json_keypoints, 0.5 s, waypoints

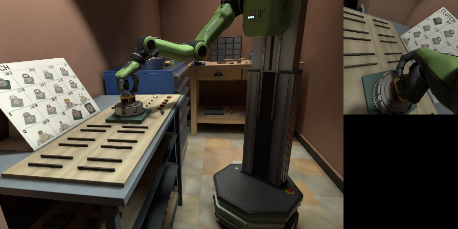R 719 -204 931, 0 0 -100, 99 -12 0, 0, tips 10 36 107, 25 52 108, 7 44 70, -10 42 62. Base. Camera 1144 553 1121, -62 -72 -31, -75 66 -5
{"arm": {"points": [718.9, -204.4, 1050.6, 708.8, -202.7, 930.7, 728.6, -205.1, 930.6], "thumb": [10.1, 36.3, 106.6], "index": [25.0, 52.5, 108.1], "middle": [6.8, 44.4, 69.8], "ring": [-10.0, 41.6, 61.7]}, "base": [0.0, 0.0, 0.000]}

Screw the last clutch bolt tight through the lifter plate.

{"arm": {"points": [718.7, -204.3, 1050.0, 708.3, -202.5, 930.1, 728.4, -205.0, 930.0], "thumb": [18.2, 43.1, 102.9], "index": [21.4, 45.3, 103.7], "middle": [6.8, 44.4, 69.1], "ring": [-9.9, 41.5, 61.0]}}
